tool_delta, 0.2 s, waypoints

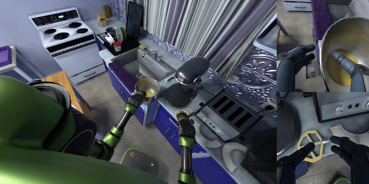R 380 752 284, 63 71 32, 45 0 -89, 33, tips 0 -26 146, 12 24 147, -12 24 147. L -13 733 518, -25 67 70, 92 -7 39, 33, tips 0 26 145, 12 -24 147, -12 -24 147. Base. Head 23 55. Camera 1786, 0 82 58, 100 0 0

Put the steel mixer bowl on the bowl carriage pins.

R500500500501498500501t500499500i500501500m500501500 L500500501500500500484t500492501i500509500m500509500 B500500500
